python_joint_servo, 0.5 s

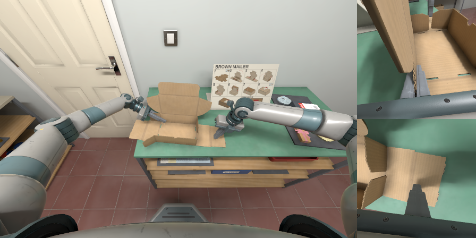R joints 67 52 -88 116 70 -68 70, 530 -217 35, 9 21 -97, -9 -97 -22, 0. L joints 59 33 -78 64 128 -61 -89, 663 93 20, -10 -82 -56, -99 11 2, 3. Torso joints 765. Base. Head 0 50. Camera 131 -1 666, 64 0 -77, 0 -100 0
right.servo_j([1.166, 0.912, -1.536, 2.020, 1.230, -1.192, 1.223])
right.gripper.move(0.000)
left.servo_j([1.024, 0.575, -1.356, 1.114, 2.240, -1.065, -1.561])
left.gripper.move(0.003)
torso.move(0.765)
base.move(0.000, 0.000, 0.000)
head.move(0.001, 0.872)

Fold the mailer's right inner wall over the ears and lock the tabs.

right.servo_j([1.219, 0.906, -1.587, 1.898, 1.258, -1.382, 1.131])
left.servo_j([1.013, 0.571, -1.355, 1.105, 2.241, -1.061, -1.572])
left.gripper.move(0.000)
base.move(0.000, 0.000, -0.001)
